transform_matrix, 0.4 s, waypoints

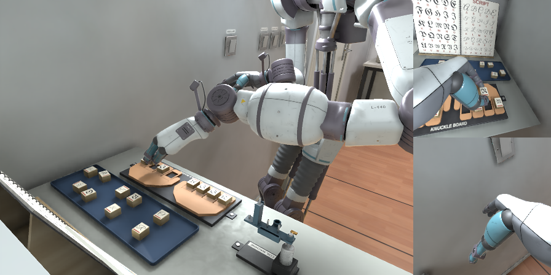R 336 -85 146, 82 -3 -57, -4 -100 0, 119, tips 21 -14 152, 30 130 154, 6 130 155. L 633 267 70, 40 -50 -77, -73 -68 6, 13, tips 22 -34 153, 23 -79 155, 9 -55 79. Base. Camera 684 1030 474, -23 -88 -41, -97 23 4
right matrix: 0.574 -0.037 0.818 0.336 -0.022 -0.999 -0.030 -0.085 0.818 -0.001 -0.575 0.146; gripper: 0.119; thumb: 0.021 -0.014 0.152; index: 0.030 0.130 0.154; middle: 0.006 0.130 0.155
left matrix: 0.552 -0.732 0.401 0.633 -0.537 -0.679 -0.501 0.267 0.638 0.061 -0.767 0.070; gripper: 0.013; thumb: 0.022 -0.034 0.153; index: 0.023 -0.079 0.155; middle: 0.009 -0.055 0.079
base: 0.000 0.000 0.000

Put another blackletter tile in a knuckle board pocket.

right matrix: 0.565 -0.035 0.824 0.336 -0.019 -0.999 -0.029 -0.085 0.825 0.001 -0.566 0.145
left matrix: 0.520 -0.781 0.345 0.626 -0.579 -0.620 -0.530 0.239 0.628 0.076 -0.774 0.047; gripper: 0.000; thumb: 0.022 -0.043 0.151; index: 0.025 -0.070 0.152; middle: 0.009 -0.054 0.079
